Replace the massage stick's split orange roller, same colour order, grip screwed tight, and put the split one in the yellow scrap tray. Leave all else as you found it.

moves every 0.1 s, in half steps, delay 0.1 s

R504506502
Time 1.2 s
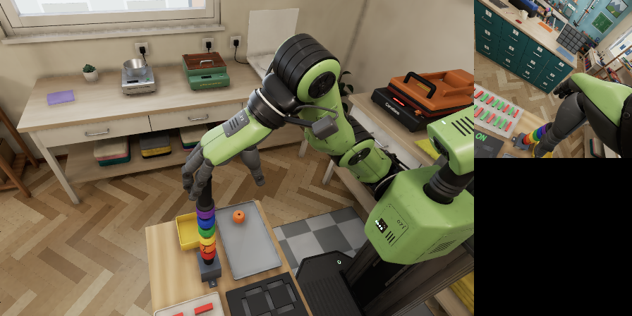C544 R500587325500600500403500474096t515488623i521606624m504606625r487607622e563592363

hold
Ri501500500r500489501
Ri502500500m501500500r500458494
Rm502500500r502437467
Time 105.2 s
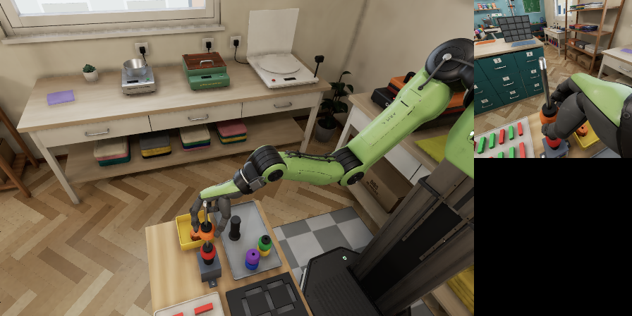C544 R488647340481581444406501534036t516520624i524570626m506570625r490544556e585636387

R502560501t499515497m501491497
R502544501
R502528501t499511498i499494499m500494498
R503514499t500504500i499498500m499498500
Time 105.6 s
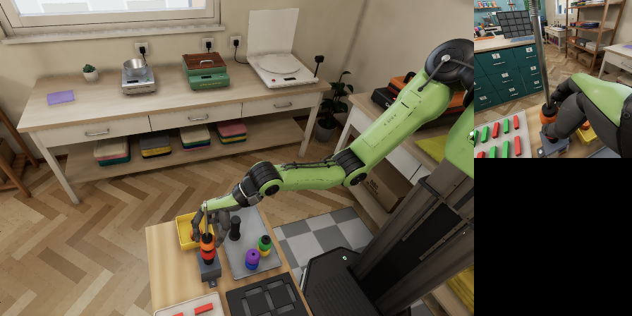C544 R488660340481581444406501534036t516520624i524570626m507571625r490544556e588637388

Rt500499500i500501500m499501500
Rt500498500i500502500m499502500
Rt500497500i500503500m500503500
Rt500496500i500504500m500504500
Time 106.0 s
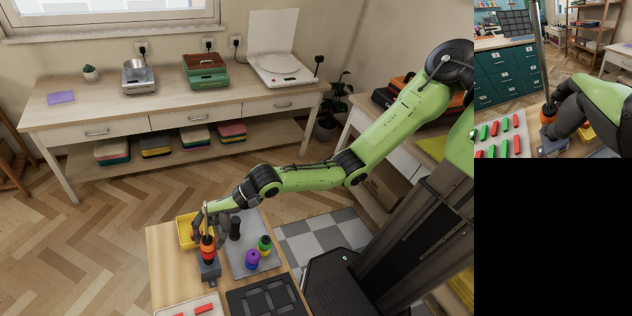C544 R488661341481581444406501534040t516518625i524573626m506573626r490544556e589638388

Rt500495500i500508500m500507500r500498504
Ri500506500r500497506
Rt499499500r500497507
Rr500499506
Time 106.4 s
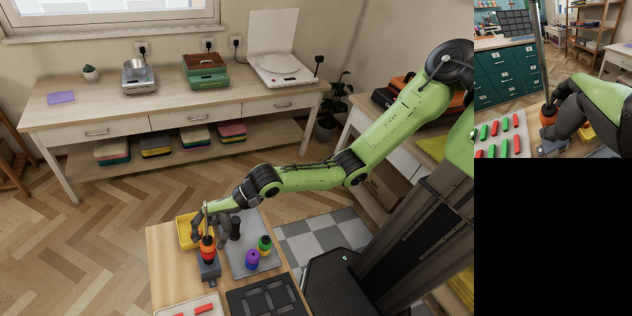C544 R489661341481581444406501534052t516513625i524580626m506580626r490541559e589638388

Rr500500504
hold
Rr500500501
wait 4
R498504499
hold
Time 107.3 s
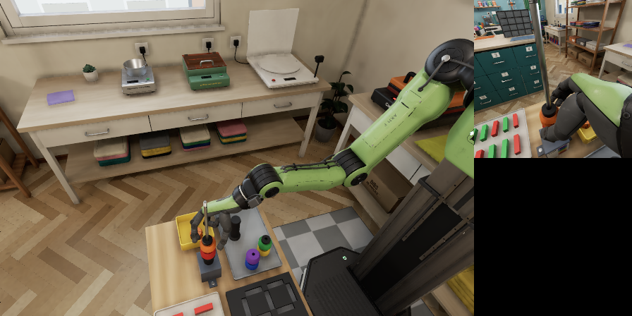C544 R489661340481581444406501534052t515513625i524580626m506580626r490540566e589638388

hold
hold
R509498527500504500500t500497500i500502500m500503500
R521494553500510500500
